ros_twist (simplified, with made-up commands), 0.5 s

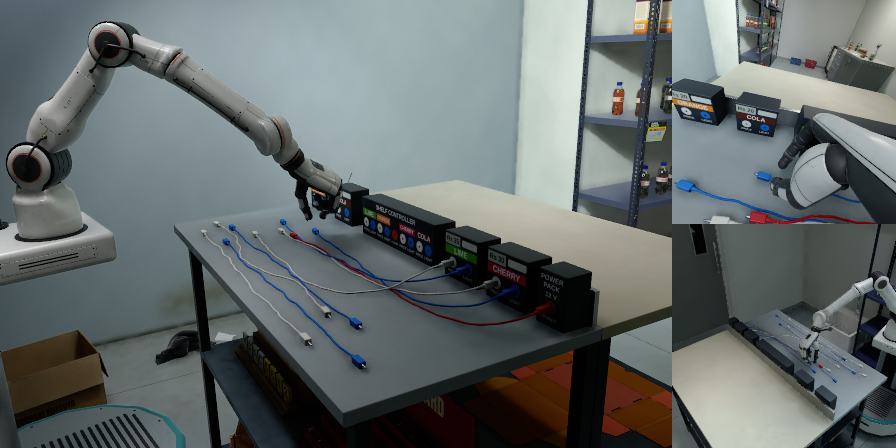R 669 -305 68, 10 36 -93, 93 -37 -4, 6, tips 21 46 177, 22 86 178, 9 62 106, -14 57 94, -31 55 84. Base. Camera -208 -1604 492, 56 78 -28, 80 -60 -4

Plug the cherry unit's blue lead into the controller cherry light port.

twist: {linear: {x: 0.004, y: 0.006, z: -0.017}, angular: {x: 0.00, y: 0.00, z: 0.01}}
gripper: {position: 0.007}
thumb: {thumb_x: 0.000, thumb_y: 0.000, thumb_z: 0.000}
index: {index_x: 0.000, index_y: 0.000, index_z: 0.000}
middle: {middle_x: 0.000, middle_y: 0.000, middle_z: 0.000}
ring: {ring_x: 0.000, ring_y: 0.000, ring_z: 0.000}
little: {little_x: 0.000, little_y: 0.000, little_z: 0.000}
cmd_vel: {linear: {x: 0.000, y: 0.000}, angular: {z: 0.000}}
